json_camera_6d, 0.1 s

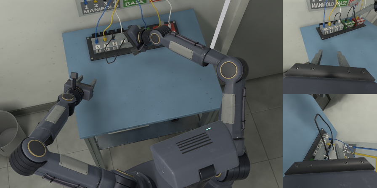R -88 -224 1600, -73 1 68, -52 -65 -55, 34. L -227 -60 1595, 24 -45 86, 96 27 -13, 50. Base. Camera 1543, 0 -40 -92
{"right": {"position": [-0.088, -0.224, 1.600], "rotation": [-0.441, 0.757, -0.483, -0.517, -0.653, -0.553], "gripper": 0.034}, "left": {"position": [-0.227, -0.060, 1.595], "rotation": [0.171, -0.852, -0.494, 0.956, 0.266, -0.127], "gripper": 0.050}, "base": [0.000, 0.000, 0.000]}

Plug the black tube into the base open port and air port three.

{"right": {"position": [-0.071, -0.225, 1.583], "rotation": [-0.440, 0.757, -0.483, -0.517, -0.654, -0.553], "gripper": 0.034}, "left": {"position": [-0.227, -0.060, 1.595], "rotation": [0.171, -0.852, -0.494, 0.956, 0.266, -0.127], "gripper": 0.050}, "base": [0.000, 0.000, 0.000]}
